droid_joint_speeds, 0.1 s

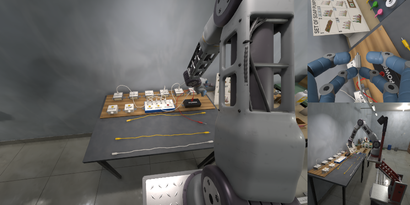R joints 9 39 114 -101 39 -64, 807 -252 224, 35 -69 -63, -68 28 -68, 22, tips 18 -19 131, 18 19 130, -18 7 144, -18 -10 145. Torso joints 517. Base. Head -6 45. Camera 231 182 692, 71 -7 -70, -10 -100 0

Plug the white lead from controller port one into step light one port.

[0.21, 0.07, -0.46, -0.27, -0.47, 0.28, 0.82, 0.000, 0.000, 0.000, 0.000, 0.000, 0.000, 0.000, 0.000, 0.000, 0.000, 0.000, 0.000, 0.000, 0.000, 0.000, 0.00, 0.00, 0.00]
